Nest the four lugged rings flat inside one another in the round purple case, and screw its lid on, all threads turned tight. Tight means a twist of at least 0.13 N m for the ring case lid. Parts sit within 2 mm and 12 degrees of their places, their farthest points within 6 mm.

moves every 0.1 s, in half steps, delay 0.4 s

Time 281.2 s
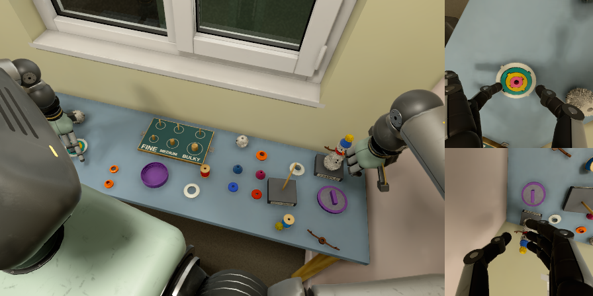C555 R603654346527593525404526506025t500478645i523520647m500520647r477520647e589577257 L372707401500600500458500591059t500539645i523400631m500463647r477400631e327600354

L498496499500496500500
hold
hold
hold
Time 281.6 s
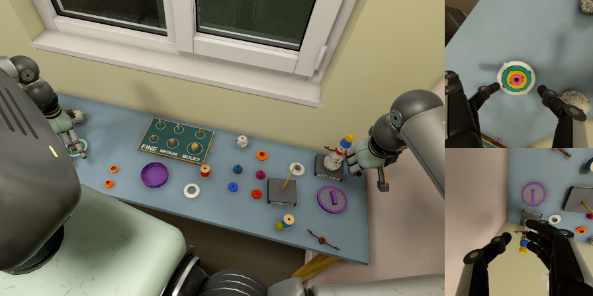C555 R603654346527593525404526506025t500478645i523520647m500520647r477520647e589577257 L372705401500600500450500587066t500542645i523400631m500459646r477398629e327600354

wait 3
L502506494
L505514491
L505522488
L505526488500502500500
L504524493
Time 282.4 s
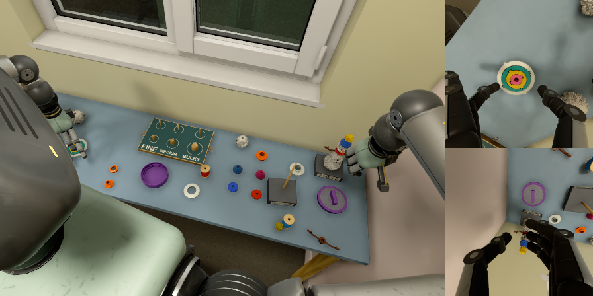C555 R603654346527593525404526506025t500478645i523520647m500520647r477520647e589577257 L372705401500600500450500586066t500543645i523400631m500459646r477398629e327600354

L501516498
L500510497
hold
L498504499500500500500
